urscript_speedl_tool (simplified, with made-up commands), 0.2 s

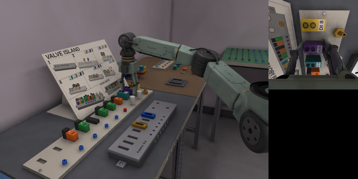R -34 385 944, 0 100 0, 89 0 -46, 58. Base. Camera 425, -1 38 93, 100 2 0

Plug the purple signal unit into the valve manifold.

speedl(in_tool([0.000, 0.000, 0.000, 0.00, 0.00, 0.00]), a=5)
rq_move(163)
set_base([0.000, 0.000, 0.00])
